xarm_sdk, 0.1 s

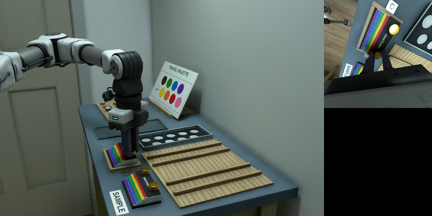R 583 0 43, 0 0 -100, 72 69 0, 21. Base. Camera 460 -749 407, 26 91 -31, 96 -28 -2
arm.set_servo_cartesian([582.7, 0.3, 43.3, -179.8, 0.1, 133.7])
arm.set_gripper_position(163)
base.move(0.0, 0.0, 0.0)

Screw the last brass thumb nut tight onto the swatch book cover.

arm.set_servo_cartesian([582.7, 0.2, 43.4, -180.1, 0.0, 125.8])
arm.set_gripper_position(86)
